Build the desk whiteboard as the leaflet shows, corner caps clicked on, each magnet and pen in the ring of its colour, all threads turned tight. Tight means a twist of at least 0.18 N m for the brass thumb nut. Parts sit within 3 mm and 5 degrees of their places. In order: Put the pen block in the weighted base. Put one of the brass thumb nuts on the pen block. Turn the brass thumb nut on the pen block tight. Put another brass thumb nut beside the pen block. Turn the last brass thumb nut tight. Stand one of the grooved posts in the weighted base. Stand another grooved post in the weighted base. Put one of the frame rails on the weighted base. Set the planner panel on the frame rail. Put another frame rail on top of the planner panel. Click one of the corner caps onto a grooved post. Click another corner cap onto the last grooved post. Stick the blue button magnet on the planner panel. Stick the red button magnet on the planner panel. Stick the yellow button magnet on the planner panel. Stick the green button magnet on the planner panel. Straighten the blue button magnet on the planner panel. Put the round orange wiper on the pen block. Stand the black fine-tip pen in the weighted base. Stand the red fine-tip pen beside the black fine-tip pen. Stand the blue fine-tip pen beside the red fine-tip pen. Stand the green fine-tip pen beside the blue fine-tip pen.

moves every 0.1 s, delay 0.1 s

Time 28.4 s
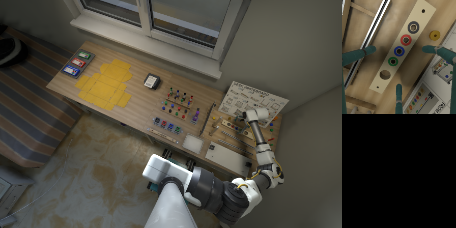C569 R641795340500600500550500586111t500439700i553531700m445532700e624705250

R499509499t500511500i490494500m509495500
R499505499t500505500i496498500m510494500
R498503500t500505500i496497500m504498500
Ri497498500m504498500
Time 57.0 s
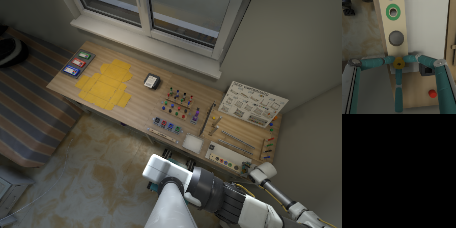C568 R634799256500600500593500536021t500483699i515508699m485508700e637659193

R499498500501574500500i486495496m513491495
R499498500500574500500i486495495
R499498500500570500500t500511497
R499498500500549500500m514491494
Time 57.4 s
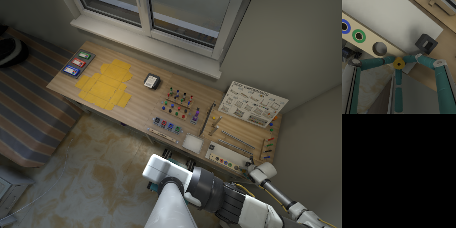C568 R634799256500600500588500452021t500484699i514508699m485508700e637659193

R499498500501526500500i486494495
hold
Ri486493495m516490494
hold
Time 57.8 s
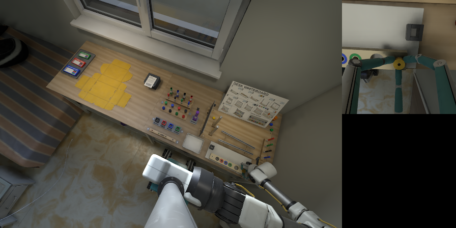C568 R635799256500600501559500420020t500484699i514509699m485508700e637659193

Rt500508497i489494496m513493495
R499498499t500503499i496498499m504498499
R499498499500497500500t500499500i501500500m499500500
R499498499500488500500t500499500i501501500m499501500
R499498499500476500500t500498500i502501500m498501500
R498499499500458500500t500498500i502501500
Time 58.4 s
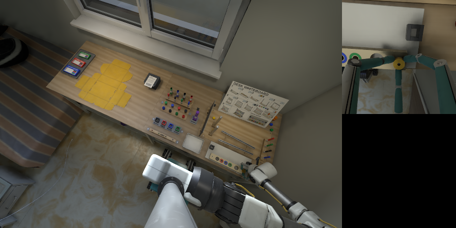C568 R635799256500600501563500422024t500482699i515509700m483508700e637658193

R498499499499443499500t500497500i503502500m497502500
R498499499499433499500
R498499499500428499500t500498500m499501500
R498499500500427500500i501500500
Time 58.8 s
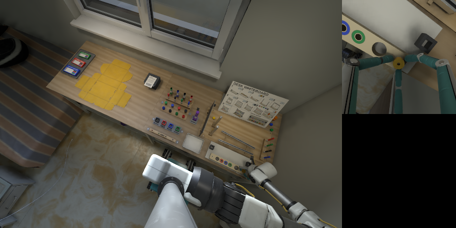C568 R635799256501600500595500469031t500479699i518511700m480510700e637659193

R498499499500427500500m501501499
R499499499499427500500
R499498499500427499500
R499498500500427499500
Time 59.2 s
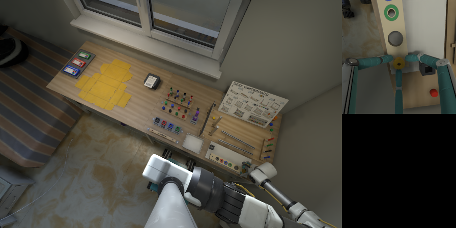C568 R635799256500600501585500552031t500478699i519511700m481511699e637658193

R498499500500427499500
R499499500499427499500
R499499500499427500500
R499498500499427500500
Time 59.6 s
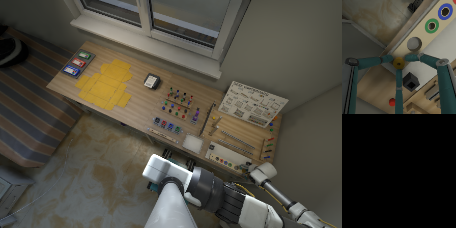C568 R635799256500600501516499599032t500478699i519511700m481511699e637658193

R498499500500427500500
R498499499500427499500
R498499499500427499500
R499499499500427499500
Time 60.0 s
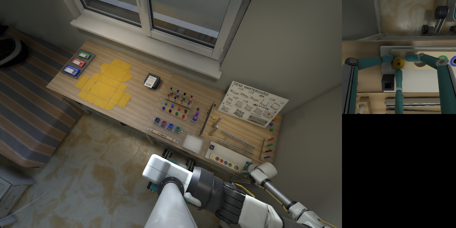C568 R635799256500600501436500576032t500478699i519511700m481511699e637658193

R499499500500427500500
R499499500500427500500
R499498500500426499500
R498498499500426499500
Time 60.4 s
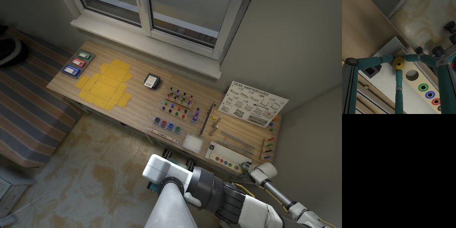C568 R635799256500600501400500490032t500478699i519511700m481511699e637658193

R498498499500427499500
R499499499499427499500
R499499500500427499500
R499499500500427499500
